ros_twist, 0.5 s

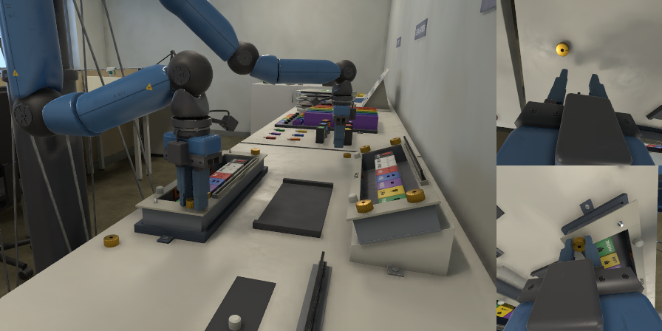R 390 -211 869, 0 0 -100, -95 31 0, 24. L 608 447 858, 0 0 -100, 11 -99 0, 44. Base. Camera 664 -804 1118, -27 92 -27, 96 28 2

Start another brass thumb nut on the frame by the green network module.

right_twist: {linear: {x: 0.000, y: 0.000, z: 0.000}, angular: {x: 0.00, y: 0.00, z: -1.81}}
right_gripper: {position: 0.039}
left_twist: {linear: {x: 0.000, y: 0.000, z: 0.000}, angular: {x: 0.00, y: 0.00, z: 0.00}}
left_gripper: {position: 0.044}
cmd_vel: {linear: {x: 0.000, y: 0.000}, angular: {z: 0.000}}
